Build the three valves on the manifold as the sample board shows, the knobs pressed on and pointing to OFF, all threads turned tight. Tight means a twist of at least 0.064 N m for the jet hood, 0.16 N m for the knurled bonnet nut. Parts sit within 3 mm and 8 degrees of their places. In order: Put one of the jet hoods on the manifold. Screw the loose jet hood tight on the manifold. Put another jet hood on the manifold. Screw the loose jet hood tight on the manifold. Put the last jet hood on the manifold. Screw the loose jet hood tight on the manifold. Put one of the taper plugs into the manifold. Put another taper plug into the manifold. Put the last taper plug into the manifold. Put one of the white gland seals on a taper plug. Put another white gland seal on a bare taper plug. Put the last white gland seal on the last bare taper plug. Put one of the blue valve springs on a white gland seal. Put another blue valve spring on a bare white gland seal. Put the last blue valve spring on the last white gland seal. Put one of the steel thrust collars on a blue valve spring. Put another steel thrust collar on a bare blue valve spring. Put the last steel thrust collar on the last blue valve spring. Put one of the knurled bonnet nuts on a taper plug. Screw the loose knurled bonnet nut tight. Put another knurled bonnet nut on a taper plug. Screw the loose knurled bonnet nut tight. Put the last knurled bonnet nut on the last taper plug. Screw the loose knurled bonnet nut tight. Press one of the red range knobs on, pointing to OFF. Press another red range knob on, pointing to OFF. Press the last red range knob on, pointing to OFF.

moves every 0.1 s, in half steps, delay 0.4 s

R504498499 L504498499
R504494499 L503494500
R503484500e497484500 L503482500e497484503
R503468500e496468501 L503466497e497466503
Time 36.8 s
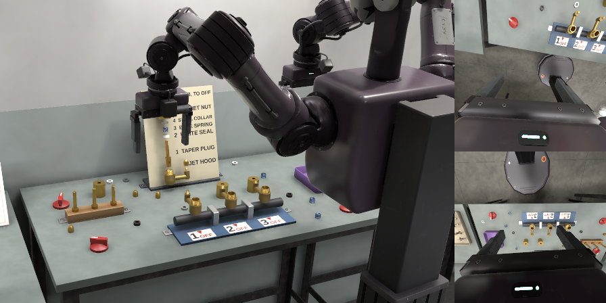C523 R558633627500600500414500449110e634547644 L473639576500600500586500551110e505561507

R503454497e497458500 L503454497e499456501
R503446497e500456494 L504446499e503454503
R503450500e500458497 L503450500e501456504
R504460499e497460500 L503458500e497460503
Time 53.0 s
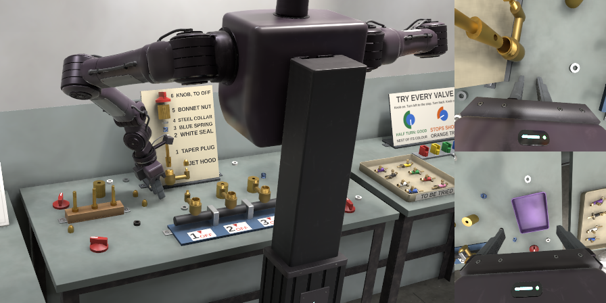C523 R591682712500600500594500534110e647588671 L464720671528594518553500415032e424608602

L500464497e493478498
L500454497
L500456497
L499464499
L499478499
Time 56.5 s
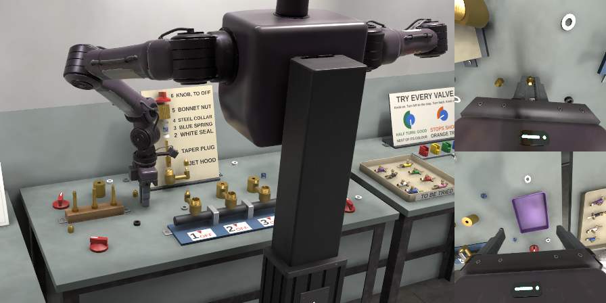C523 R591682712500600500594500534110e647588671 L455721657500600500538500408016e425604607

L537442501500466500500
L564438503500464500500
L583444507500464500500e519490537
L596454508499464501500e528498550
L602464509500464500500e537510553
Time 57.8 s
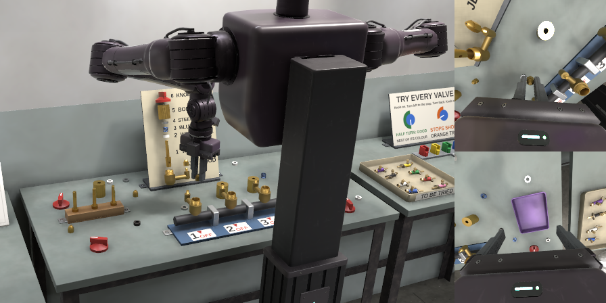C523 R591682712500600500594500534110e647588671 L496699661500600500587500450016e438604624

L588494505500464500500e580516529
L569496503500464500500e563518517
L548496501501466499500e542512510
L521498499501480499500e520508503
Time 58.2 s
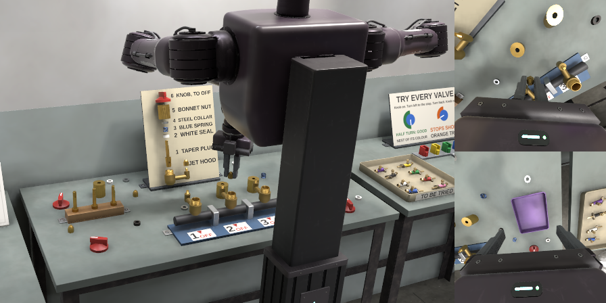C523 R592682712500600500594500534110e647588671 L520697663500600500597500475016e456601638

hold
L499500499
hold
L500500497500500500500
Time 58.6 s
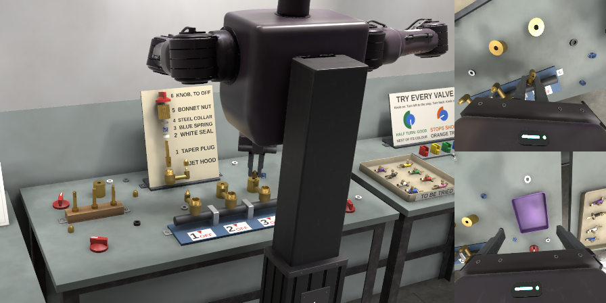C523 R592682712500600500594500534110e647588671 L536696665500600500600500502016e470604643

L499502499
L497506497
L497512497
L497516497
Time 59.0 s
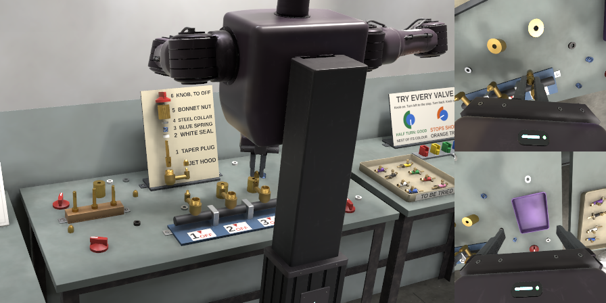C523 R591682712500600500594500534110e647588671 L536696665500600500600500504016e471604643

L497514497
L499510499
L499506499
hold
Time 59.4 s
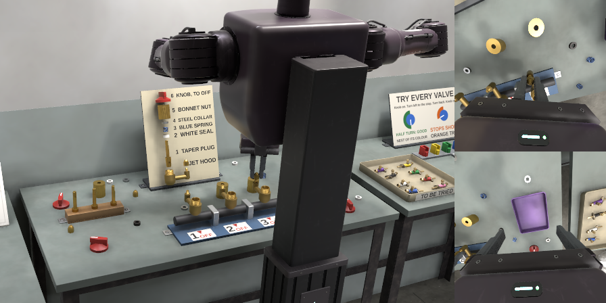C523 R591682712500600500594500534110e647588671 L536698665500600500600500504016e471605642

hold
L499504499500546500500
L499504499500592500500
L499504499500608500500e511464512
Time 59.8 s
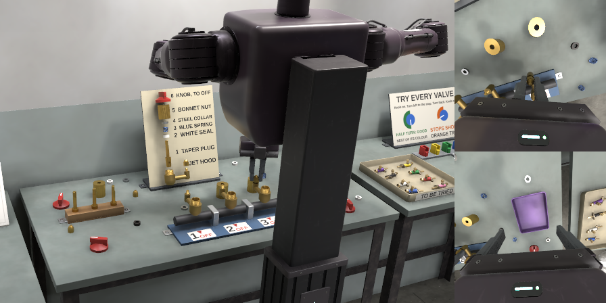C523 R591682712500600500594500534110e647588671 L536700665500600500600500504015e471606642

L499504499500610500500
L499504499500610500500
L499504499500610500500e521462511
L497504497501610501500e518472508
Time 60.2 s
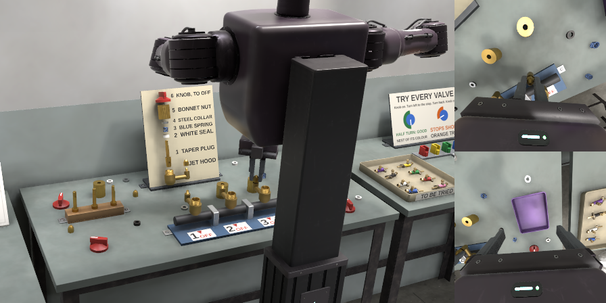C523 R591682712500600500594500534110e647588671 L536700665500600500592500461015e472601644

L497504497501610501500e508488503
L499504499500610500500e503502500
L499502499500610500500e503504500
L499502499500610500500e503502500
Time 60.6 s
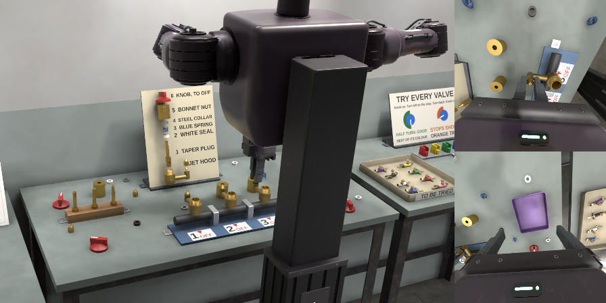C523 R591682712500600500594500534110e647588671 L536700665500600500544499410015e474595645

L499502499501612499500e500502500
L499502499501610499500e504498502
L499502499500610500500e503500500
L499502499500610500500e503502500
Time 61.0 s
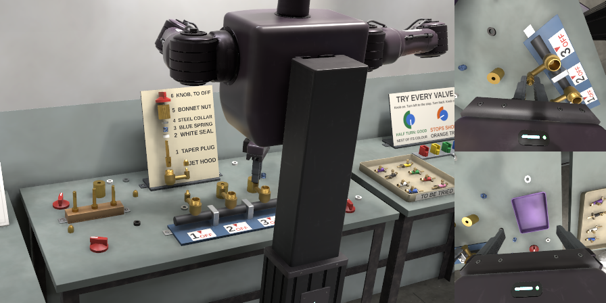C523 R591682712500600500594500534110e647588671 L536700665500600500454500411015e475594646

L499502499501610499500e500502500
L499502499501610499500e500502500
L499502499500610500500e503502500
L499502499500612500500e499508499
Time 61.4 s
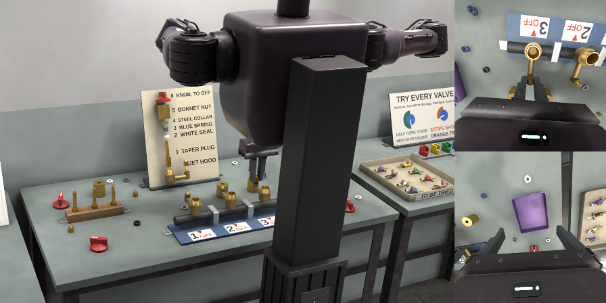C523 R591682712500600500594500534110e647588671 L536700665500600500407500464015e475593646

L499502499500610500500e503502500
L499502499500610500500e503500500
L499500499500610500500e503504500
L499500499500610500500e503502500
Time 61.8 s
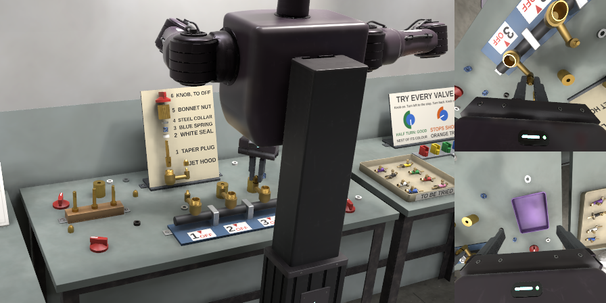C523 R591682712500600500594500534110e647588671 L536700665500600500411500545015e476593646

L499500499500610500500e507498502
L499500499500610500500e503502500
L499500499500610500500
L499500499500610500500
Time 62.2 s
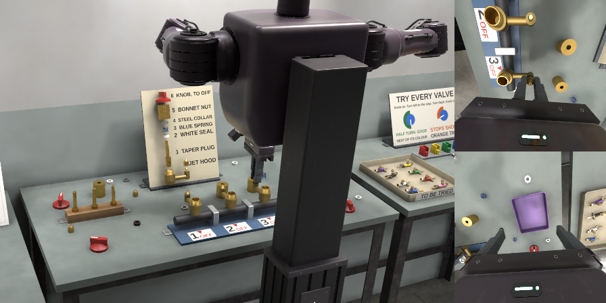C523 R591682712500600500594500534110e647588671 L536700665500600500473500596015e475593646

L499500499500602500512e518472505
L499500499500562500500
L499500499500522500500
hold
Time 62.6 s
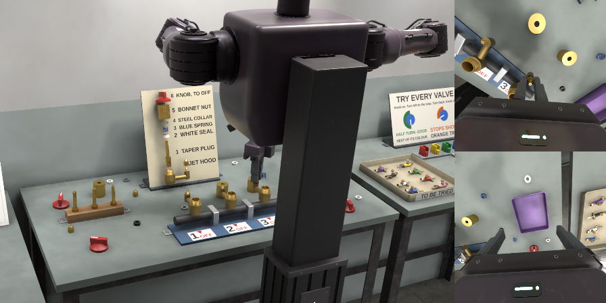C523 R591682712500600500594500534110e647588671 L536700665500600500553500585015e476592646

hold
hold
hold
hold
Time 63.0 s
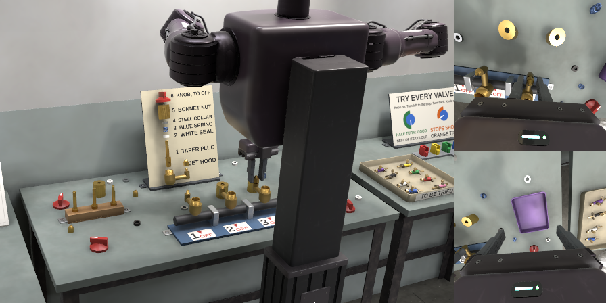C523 R592682712500600500594500534110e647588671 L536700666500600500587500550027e478588647

hold
L499498496500456500500
L499498496500410500500
L497498497500396500500
L499500499500394500500
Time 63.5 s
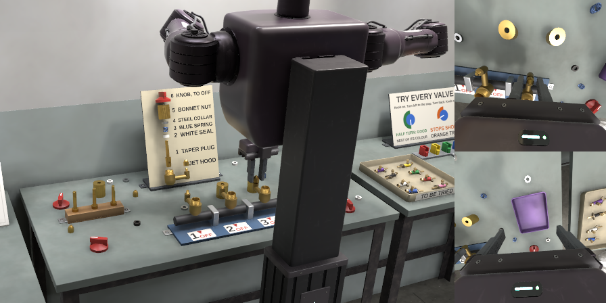C523 R591682712500600500594500534110e647588671 L536700665500600500587500550027e478588647

L499500499500394500500
L500498497501396501500
L500498497501394501500
L499500496500394500500
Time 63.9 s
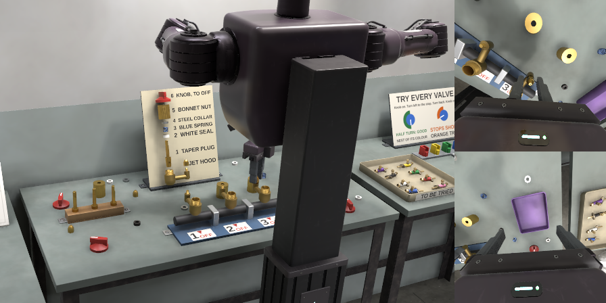C523 R591682712500600500594500534110e647588671 L536700665500600500541500591027e475593646

L497500497500394500500
L497498497500394500500e499512496
L500498497500394500500e504494502
L500498497501396501500e504498502
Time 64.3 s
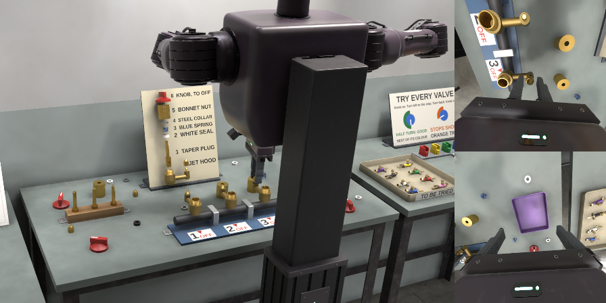C523 R591682712500600500594500534110e647588671 L536700665500600500462500593027e472601644

L500500497501396501500e504498502
L500498497500394500500e504498502
L500498497500394500500e500498500
L497498497500394500500e501498501
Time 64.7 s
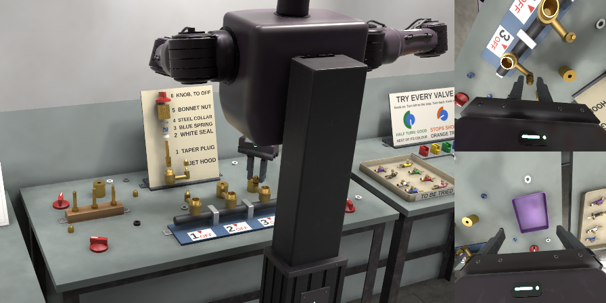C523 R591682712500600500594500534110e647588671 L536700665500600500404500528027e471605643

L497498497500394500500e500500500
L500498497500394500500e504496502
L500500497500394500500
L500500497501394501500e503502500
